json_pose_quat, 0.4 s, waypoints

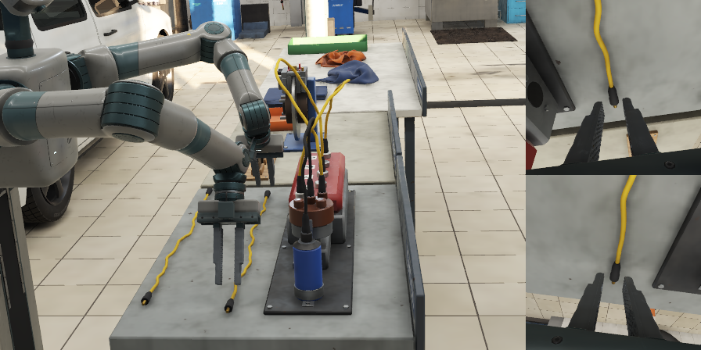R 571 -309 57, 0 -49 -87, 100 -1 0, 28. L 575 343 60, 0 50 -86, -100 0 0, 28. Base. Camera 867 -1827 766, -13 95 -30, 99 12 -6
{"right": {"position": [0.571, -0.309, 0.057], "rotation": [0.180, 0.687, 0.680, -0.181], "gripper": 0.028}, "left": {"position": [0.575, 0.343, 0.060], "rotation": [0.183, -0.683, 0.683, 0.185], "gripper": 0.028}, "base": [0.000, 0.000, 0.000]}

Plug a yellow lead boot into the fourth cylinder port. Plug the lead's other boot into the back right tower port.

{"right": {"position": [0.574, -0.330, 0.017], "rotation": [0.181, 0.681, 0.685, -0.184]}, "left": {"position": [0.574, 0.365, 0.018], "rotation": [0.189, -0.683, 0.682, 0.183]}}
